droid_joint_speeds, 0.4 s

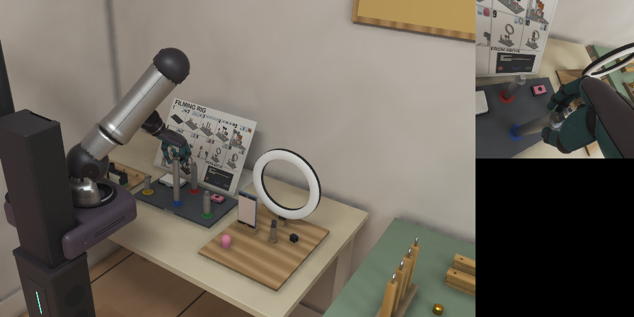R joints 32 45 65 122 88 -70 -50, 467 50 937, -1 0 -100, 71 -70 -1, 27, tips 15 26 124, 24 67 125, 6 68 125, -10 40 65, -21 39 59. Torso joints 704. Base. Camera -679 -1016 1781, 72 50 -47, 58 -81 2

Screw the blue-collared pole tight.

[0.79, -0.04, 0.10, 0.17, -0.53, 1.43, -1.68, 0.88, -0.001, 0.020, -0.001, 0.000, -0.010, 0.000, 0.000, -0.022, 0.000, 0.000, 0.000, 0.000, 0.000, 0.000, 0.000, -0.001, 0.000, 0.000, 0.000]
